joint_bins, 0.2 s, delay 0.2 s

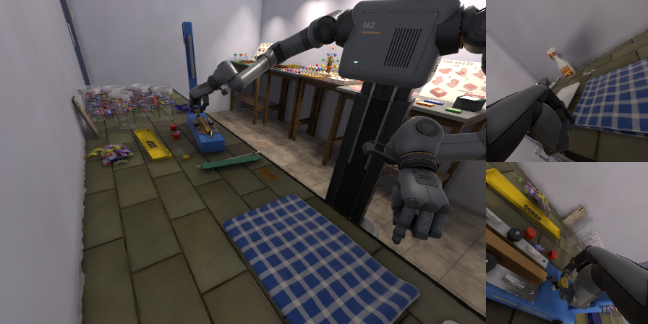R joints -19 68 -5 105 14 -62 61, 450 -605 84, -10 -33 -94, 81 -58 12, 5, tips 14 31 123, 25 61 125, 6 44 68, -13 40 60. L joints 15 43 -43 105 -15 -71 83, 599 253 71, 30 15 -94, -85 -40 -34, 0, tips 24 -44 81, 24 -47 124, 6 -44 75, -13 -41 67. Torso joints 659. Base. Camera 1031 228 395, -64 -59 -50, -69 72 4

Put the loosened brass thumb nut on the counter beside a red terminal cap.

128 128 128 128 128 128 128 0 128 128 128 128 128 128 128 128 127 128 129 128 128 128 128 128 128 128 128 0 128 128 128 128 128 128 128 128 128 128 128 128 128 128 128 128
